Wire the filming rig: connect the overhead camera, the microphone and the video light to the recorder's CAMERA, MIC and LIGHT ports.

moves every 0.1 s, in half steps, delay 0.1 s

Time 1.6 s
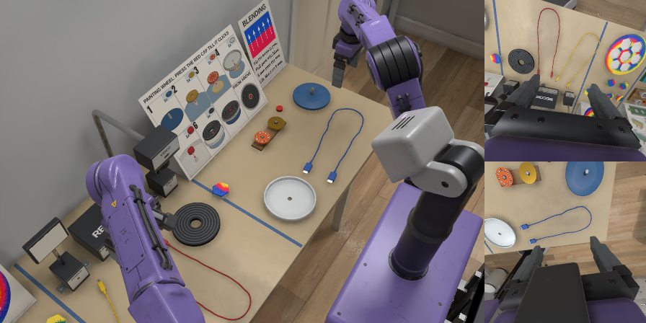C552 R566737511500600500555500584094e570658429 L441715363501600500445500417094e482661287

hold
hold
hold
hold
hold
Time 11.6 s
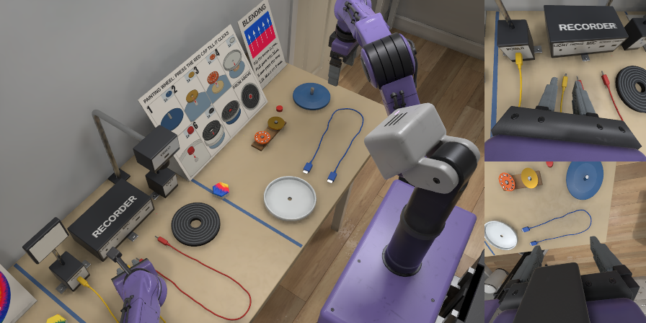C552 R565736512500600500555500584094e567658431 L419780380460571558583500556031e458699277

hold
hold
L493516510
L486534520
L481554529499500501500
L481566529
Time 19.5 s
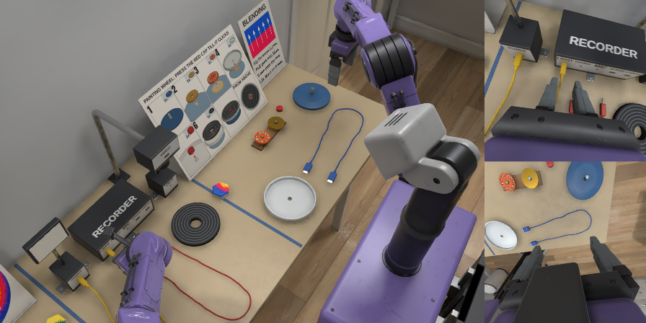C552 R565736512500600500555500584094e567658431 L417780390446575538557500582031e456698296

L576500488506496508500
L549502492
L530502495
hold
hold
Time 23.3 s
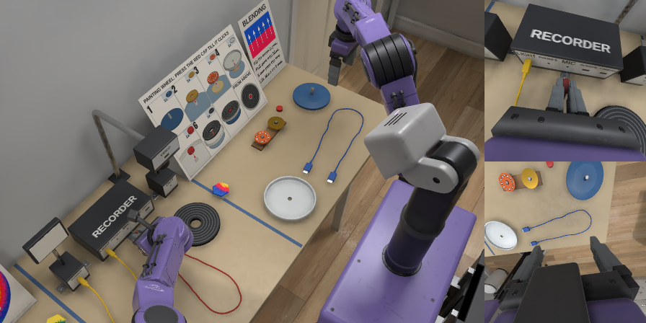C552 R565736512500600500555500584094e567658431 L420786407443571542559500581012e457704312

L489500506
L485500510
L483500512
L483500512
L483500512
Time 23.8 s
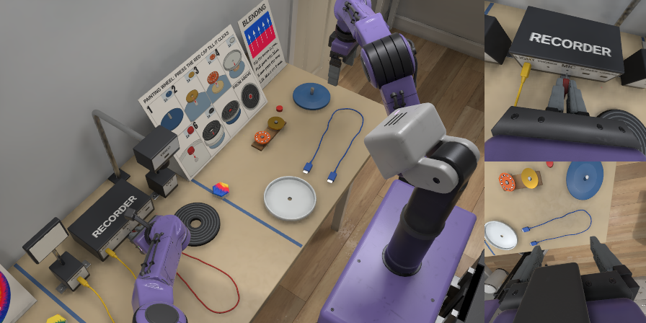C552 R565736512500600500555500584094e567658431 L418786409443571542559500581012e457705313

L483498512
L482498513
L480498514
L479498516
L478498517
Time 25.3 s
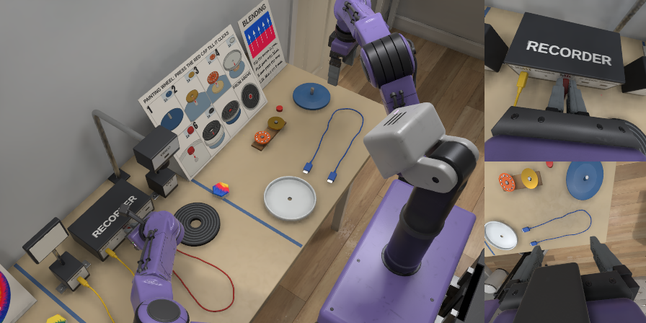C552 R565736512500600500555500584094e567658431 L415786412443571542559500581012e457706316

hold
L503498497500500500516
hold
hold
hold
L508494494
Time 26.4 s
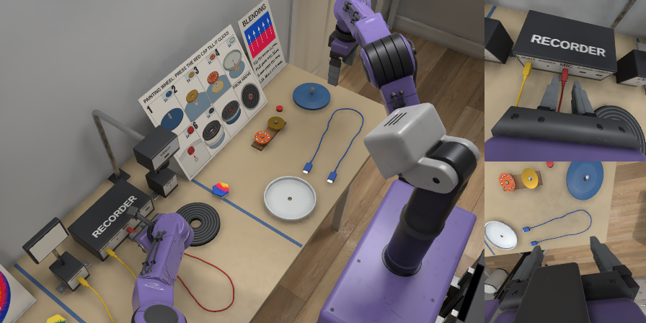C552 R565736512500600500555500584094e567658431 L423782407443571542559500581028e457703312

L602490479500494500500e511466511
L583496486e510474513
L558498489
L535500495499498499500
L520500497
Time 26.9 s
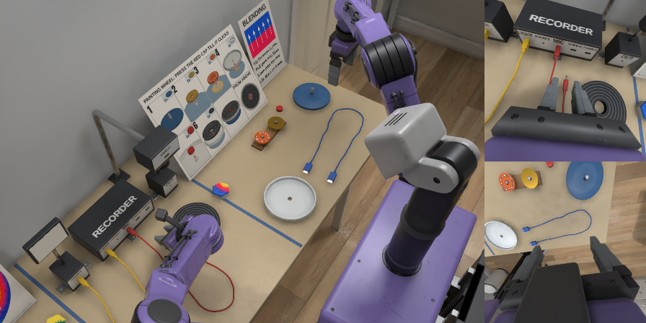C552 R565736512500600500555500584094e567658431 L439780404441570540557500582028e459697312

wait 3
L500500500
hold
hold
L489518509
L479534516501498501500
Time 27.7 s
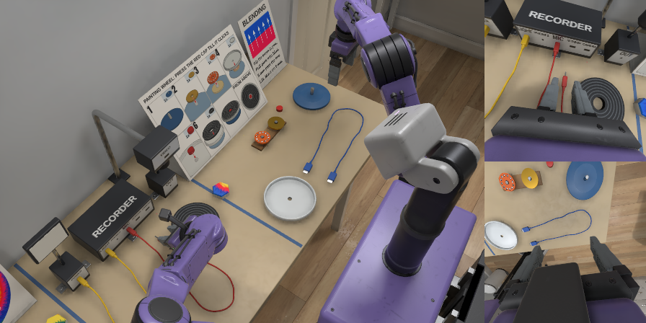C552 R565736512500600500555500584094e567658431 L441780404442571539556500583028e459696312

L471554522
L471564522501496501500
L478562517
L486552511
L493534504
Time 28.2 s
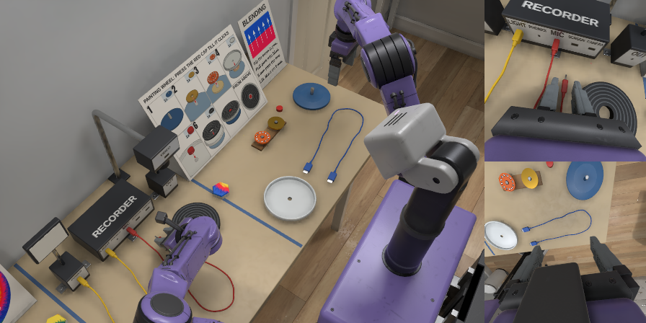C552 R565736512500600500555500584094e567658431 L436789407441571539555500584028e459703317

hold
hold
L500502500500500500472
hold
hold
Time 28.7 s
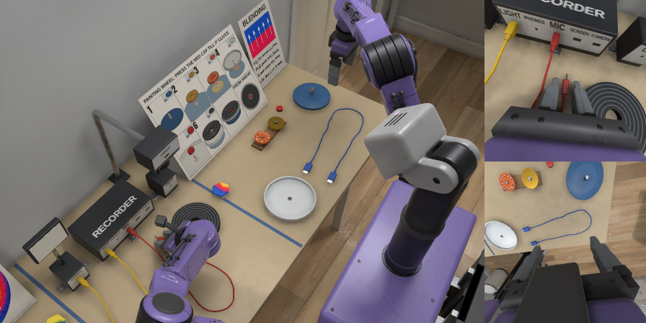C552 R565736512500600500555500584094e567658431 L435793408440570539554500584014e459706319

hold
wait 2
L500474500
L503446503
L514412508500502500500
L530392518
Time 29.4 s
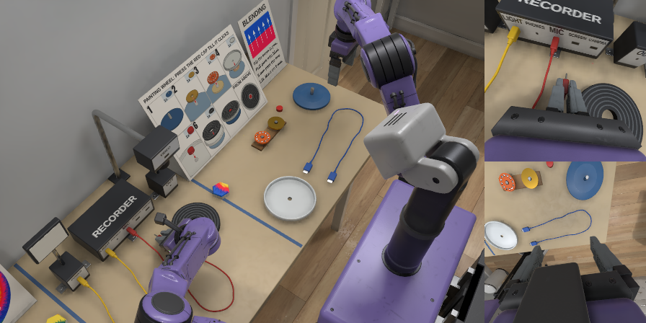C552 R565736512500600500555500584094e567658431 L436787408441570539555500584012e459702317

L556390535500504500500
L574404553499504499500
L580434578499506499500
L573468600
L552508615500506500500
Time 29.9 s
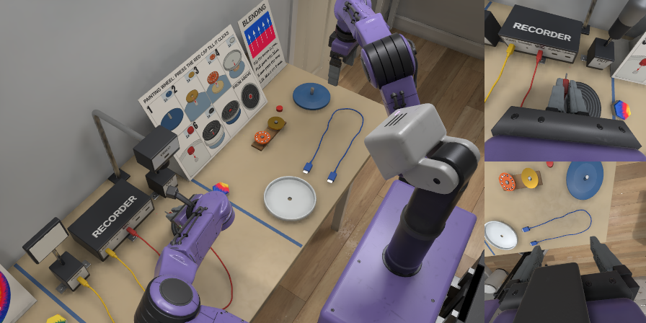C552 R565736512500600500555500584094e567658431 L446771417442571540557500582012e462694320

L531542620
R500500500 L507564616
L490574605503504500500
L478566579
L474554555501504501500
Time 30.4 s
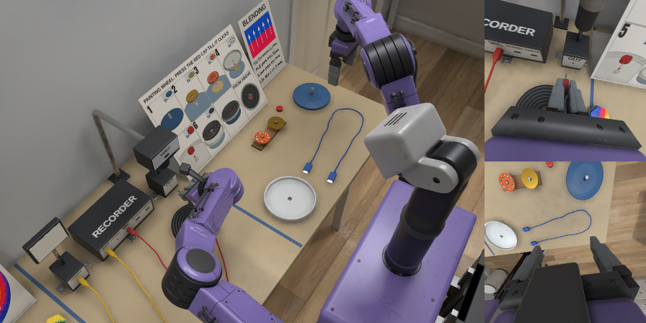C552 R565736512500600500555500584094e567658431 L450780438443571541558500581012e470703339

L478534531
L485520516
L490510504
hold
L497502500
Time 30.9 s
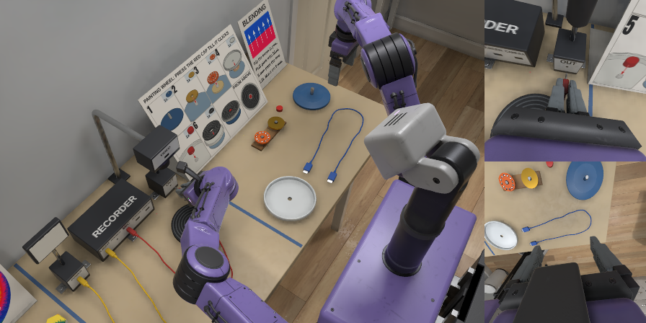C552 R565736512500600500555500584094e567658431 L447785444443571542560500580012e474712344

hold
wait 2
L494502503
L489502506500498500500
L485502510
L482500513
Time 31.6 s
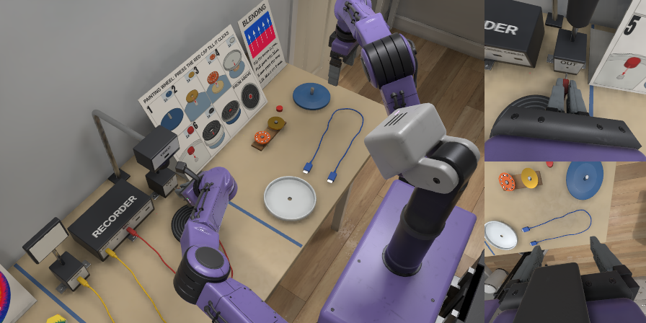C552 R565736512500600500555500584094e567658431 L446786444443571542560500580012e474713345

L482500513
L482498513
L482498513
L482500513
L479500513501500501500
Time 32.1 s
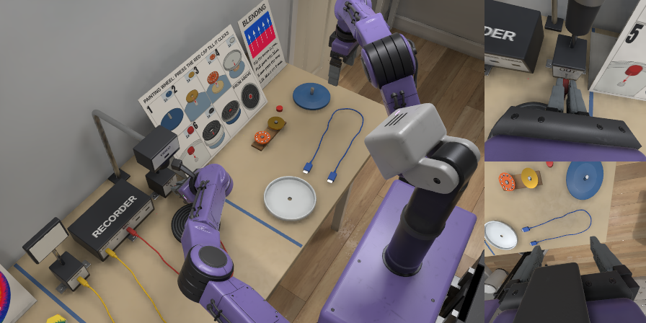C552 R565736512500600500555500584094e567658431 L443786446443571541559500581012e475715346

L478502514
L478500514
L475500517
L475500517
L483500512
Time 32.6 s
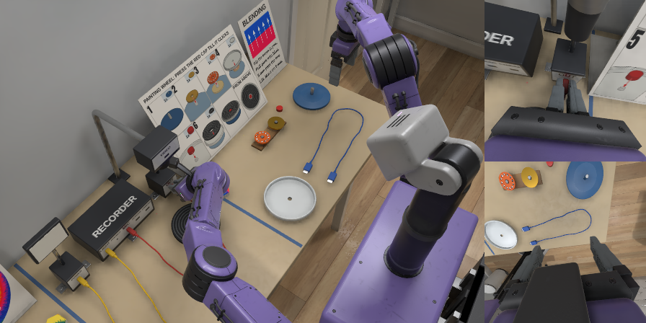C552 R565736512500600500555500584094e567658431 L441786448443571541559500581012e477717348

L490500504
L500500497
L501500496
hold
hold
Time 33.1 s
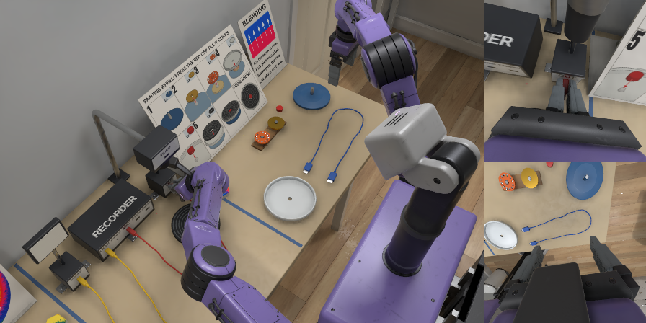C552 R565736512500600500555500584094e567658431 L441786448443571542559500581012e476716347

L501500499
hold
hold
hold
R500506497499504501500
R498518493494512503500
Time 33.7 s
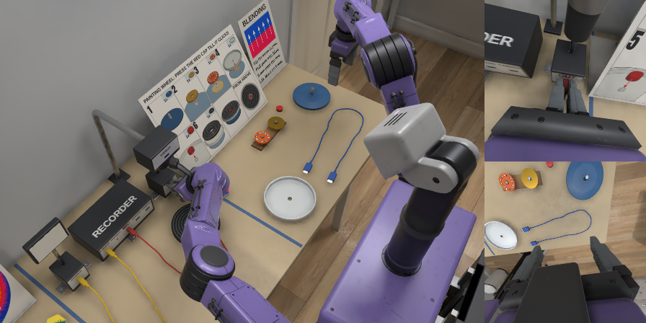C552 R565736512500600500555500584094e567658431 L441786448442570542559500581012e476716347

R498540484487524504500e514506522
R495564476479538505500e526512536
R492588465470554505500e540516550
R487604453462568505500e549524562
R479616441455578503500e556532569
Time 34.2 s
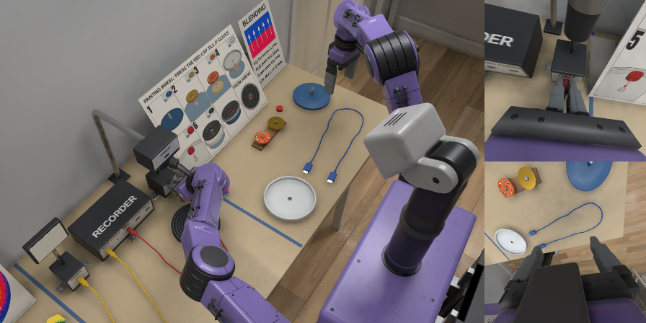C552 R564748508495599487574512566094e571660438 L441786448442570542559500581012e476716347

R472618428449586501500e565540571
R465616418445590496500e572546573
R458606411442592494500e576552571
R451594410440590489500e577556567
R447578412439586485500e577560561
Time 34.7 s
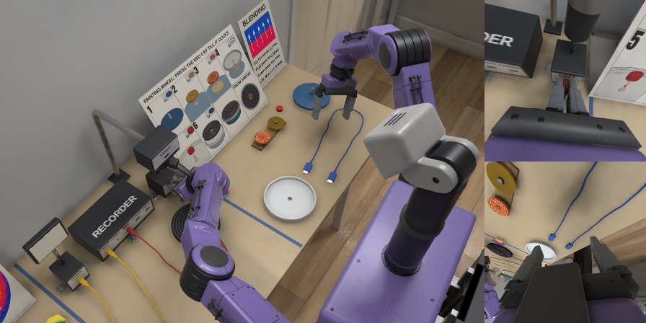C552 R558768495483591462596524514094e581666449 L441786448442570542559500581012e476716347

R445560416442580482500e574560553
R450544426445570482500e568558544
R455530437452558484500e558552535
R463520450460546486500e550544526
R471512464472534489500e537534519
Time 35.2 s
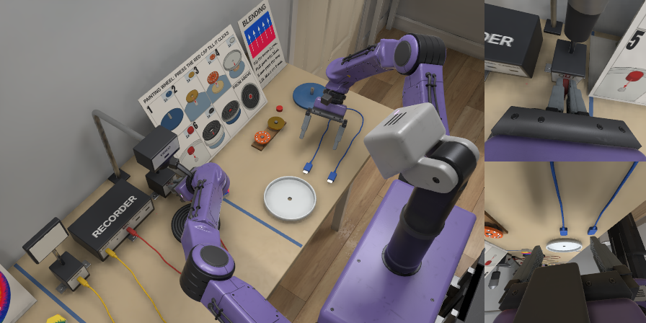C552 R548779480469576443592508461094e594677459 L441786448442570542559500581012e476716347

R481506476482522493500e526522511
R490502487
hold
hold
hold
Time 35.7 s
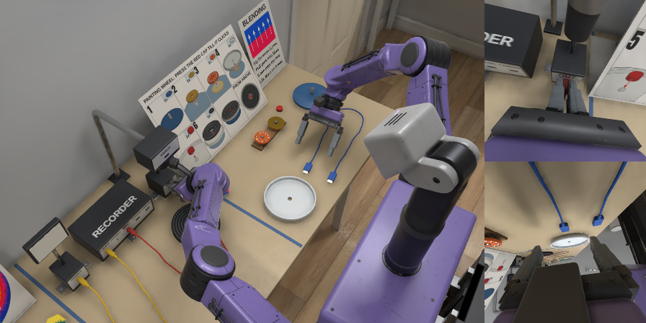C552 R545780477465571439587500450094e599682462 L441786448442570542559500581012e476716347

R493516485500500500460
R487532470500498500460
R481554459500496500462
R480562461
R485562469
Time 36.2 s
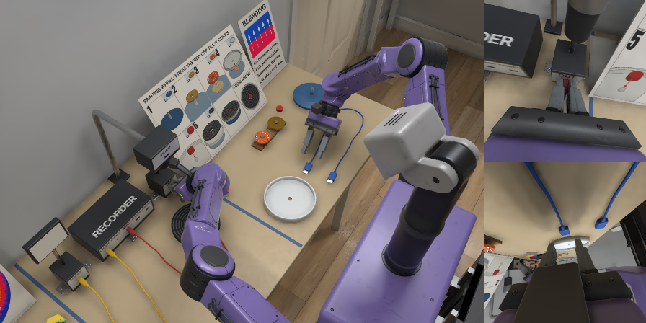C552 R543785473465571438587500451039e598683462 L441786448442570542559500581012e476716347

R491552480
R496534490
hold
hold
R501502499500500500461
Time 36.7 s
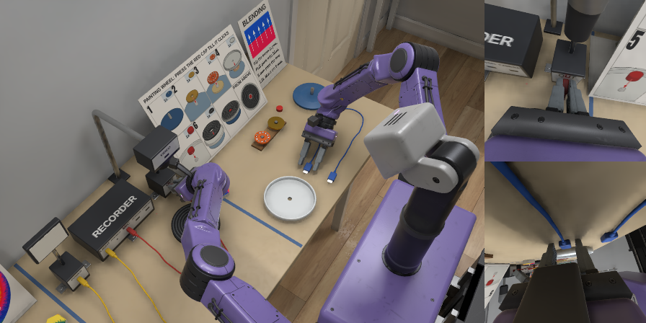C552 R542793470466571438587500451039e595688465 L441786448442570542559500581012e476716347

hold
hold
hold
hold
hold
L500500500500500500500
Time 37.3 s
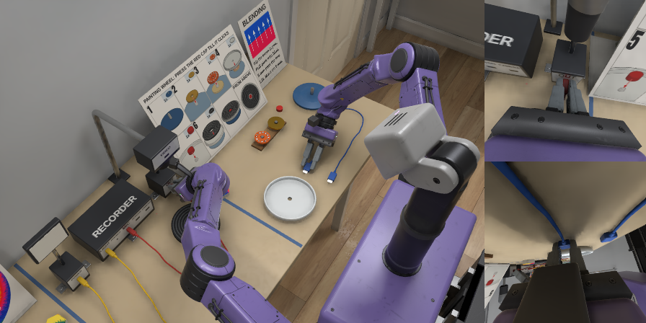C552 R542793470466571438587500451020e595688465 L441786448442570542559500581012e476716347

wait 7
R499478499504500501500 L500500500500500500516
R492452500506502503500 L503498497
R472418500513508501500 L520492486499500499500
R448396499518518501500 L539482466
R422388497520526500500 L553472437499506499500
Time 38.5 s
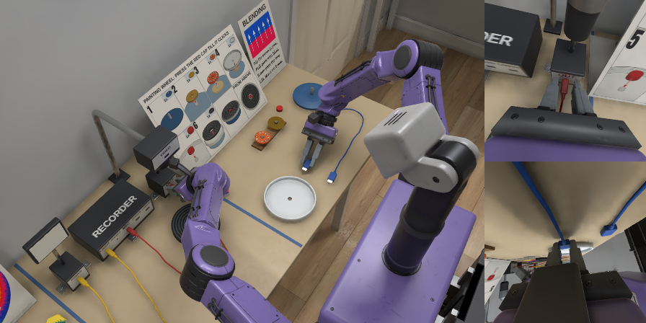C552 R541788470464572440587502450020e596684463 L442786448442570542559500581028e476716347

R401394493520534500500 L553466412499512499500
R385410483517540500500 L528464391499518499500
R372428470514542500500 L500468377497522497500
R366450454510542498500 L476470370497526497500
R365470441507540499500 L462472368499530496511
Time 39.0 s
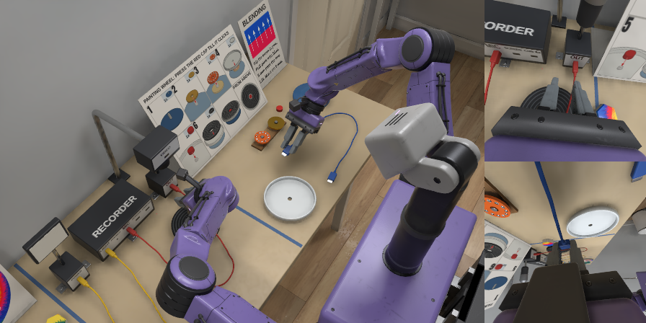C552 R523769468454578458575509434020e593667452 L449780432446571546565500576028e466703333

R368486427503536497500 L457472366500532497500
R372496420501534499500 L456474368500534497509
R374500414501532501500 L459474368499534499500
R376502410500534503500 L459474368500532500508
R374502408499536504500 L459474370500528500500
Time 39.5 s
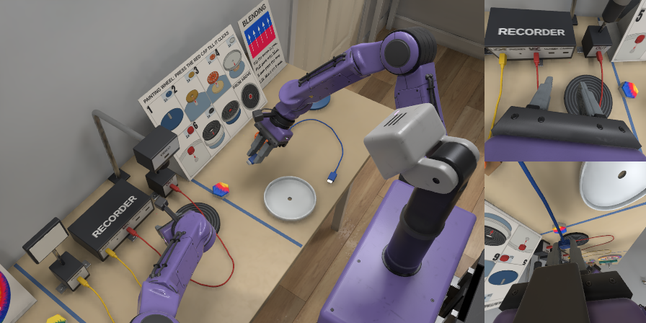C552 R497766455447580473557510419020e580662444 L441775408457572555579500561048e457697303

R374502408497542506500 L459474379501524499503
R374508411496550507500 L466478400501518499500
R375514417497558509500 L474484424501514499500
R375522422500566508500 L484490451
R379530429502570510500 L490496470
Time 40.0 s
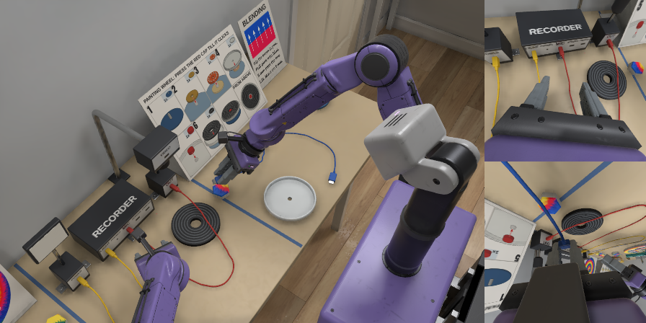C552 R474767439439579488532510406020e564663437 L434770386466571562587499549059e459695277

R382540435502576510500e390554449
R389546439500578511500e386566436
R393552443499580513500e386576422
R396558446495578514500e390590418
R398560456492576517500e400606428
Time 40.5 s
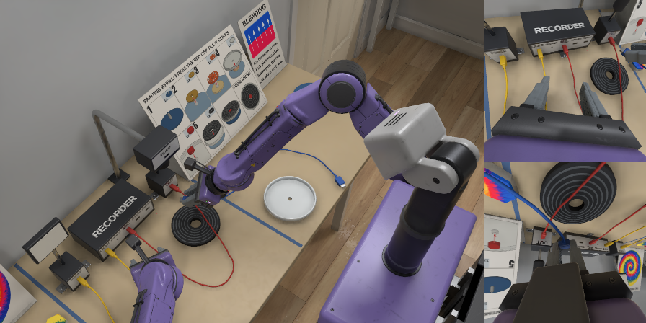C552 R451774427437575519484511402020e544672426 L433770382468571562588499547059e460695273

R402560469487570519500e415620450
R418552490489554517500e440612481
R435540506492538511500e460598500
R458526515e479568510
R475516517e489542509
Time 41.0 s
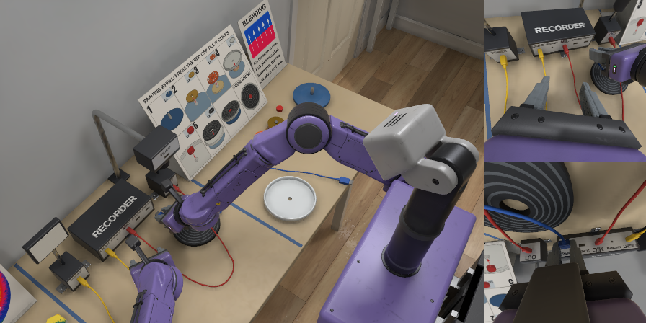C552 R434784422442571540445502417020e529692418 L433770382468571562588499547059e460695272

hold
hold
R497500503
hold
hold
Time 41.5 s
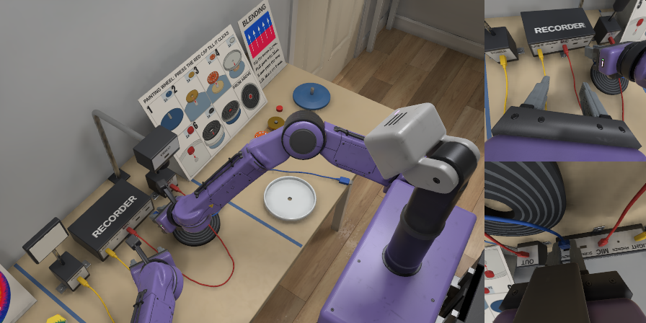C552 R431786424443571542441501419020e527697419 L433770382468571562588499547059e460695273

hold
R496498504499502501500
R490496510
R486496514
R483498514499500501500
R482498516
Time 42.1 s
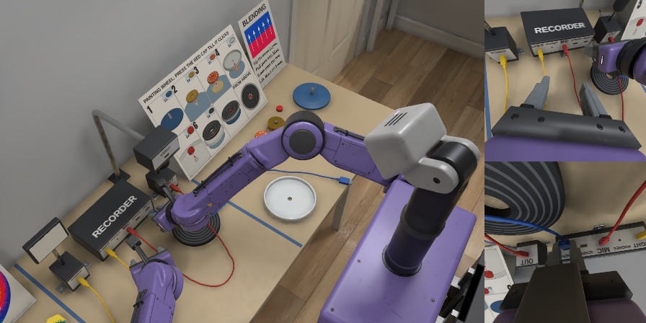C552 R430786425443571542441500420020e527698419 L433770382468571562588499547059e460695273

R480498514
R480498514
R480500514
R478500517501500501500 L499500501
R475500520
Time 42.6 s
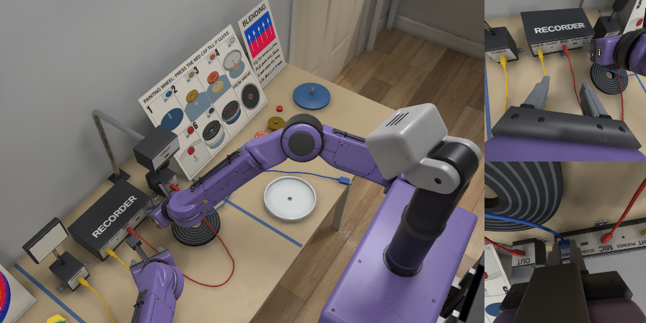C552 R427786427443571541441500419020e527701420 L433769382467571562588499547059e460695273

hold
R485500513
R494500506
R503500500
R504500499
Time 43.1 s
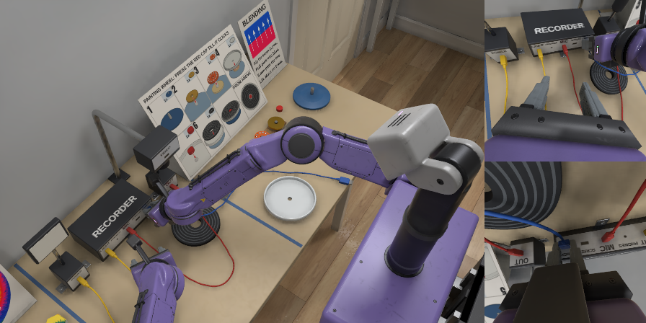C552 R426786428443571541441500419020e526702420 L433769382467571562588499547059e460695273

hold
hold
hold
hold
R503500497500500500516
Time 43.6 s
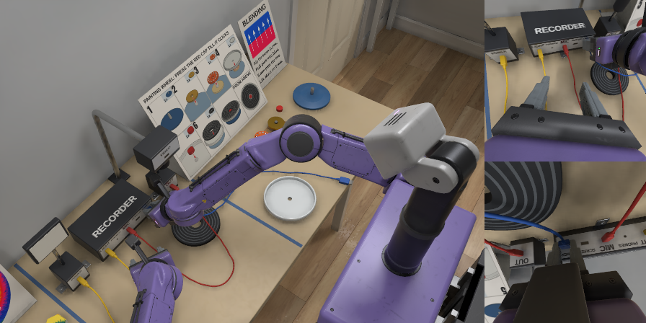C552 R426786428442570542441499419020e526701420 L432770382468571562588499547059e460695273

hold
R501498499
hold
R504498499
R522494486
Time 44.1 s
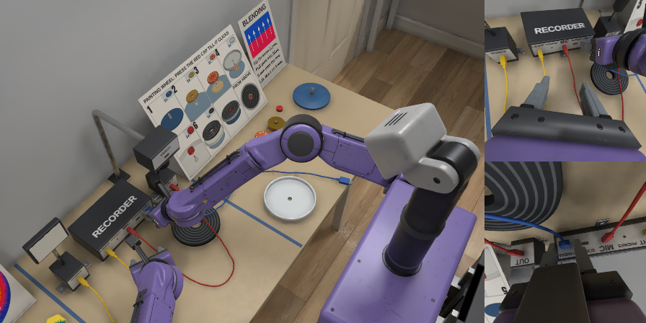C552 R426786428442570542441499419036e526701420 L433770382468571562588499547059e460695273

R546488467
R579478448499494496500
R603472441497490494500e537406505
R621464462497482492500
R631462494496480490503
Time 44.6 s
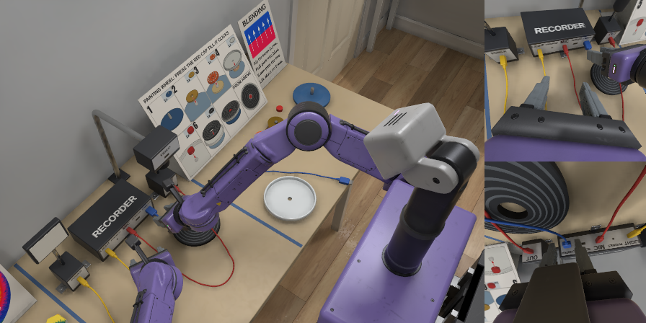C552 R437782420442571540443500418036e529692420 L433770382468571562588499547059e460695273

R636462527496476490500
R636464549494474489500
R634466558494474489500
R627470559494478492500e613440574
R607476548496482493500
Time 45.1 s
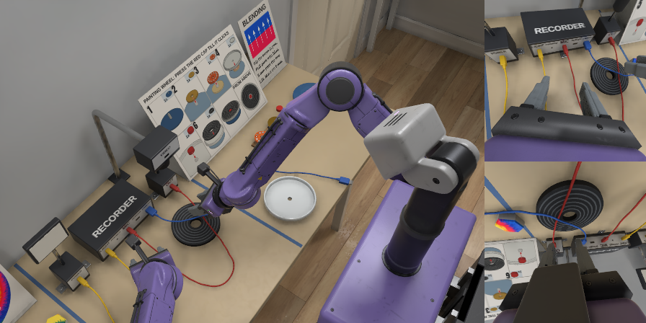C552 R462775426441575529457501410039e546674432 L433770383468571562588499547059e460695273

R584482537
R555490523499492496500
R533494515
hold
hold
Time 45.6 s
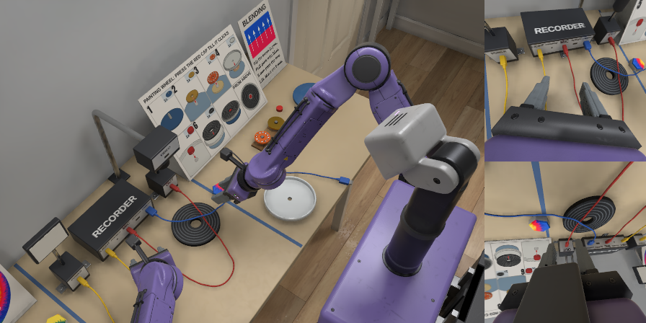C552 R476772432441577523463500407039e560668440 L433769382468571562588499547059e460695273

hold
hold
R523500508489512497500
R545498516479524493500
R571498525464542488500
R585498527455556484500
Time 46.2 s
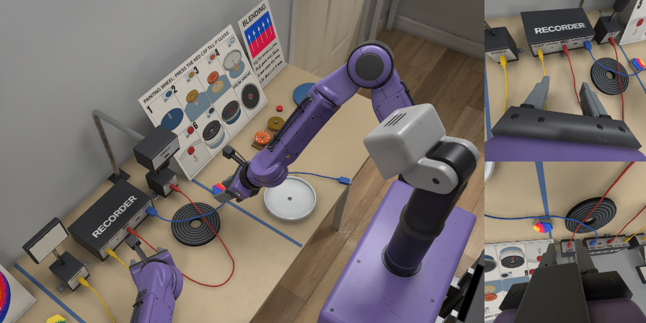C552 R478772434443579523460497409039e563667441 L432770382468571562588499547059e460695273

R591498527450568479500
R588500524449574478500
R584500523453578477500
R581502520454580475500
R578502520459582474500
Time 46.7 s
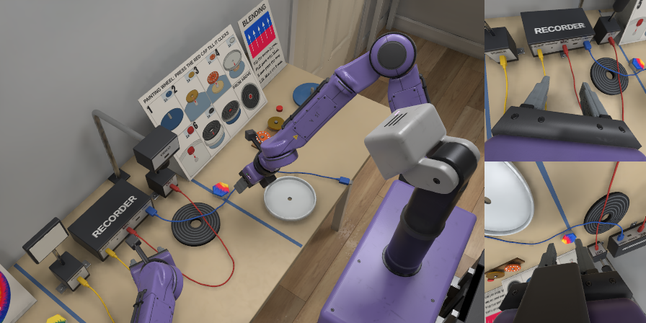C552 R494772439461591517425480437039e575666446 L433770382468571562588499547059e460695273

R578504520461582471500
R575504520467584468500
R574504519471584466500e516504507
R572504518477586466500
R570504518481586465500
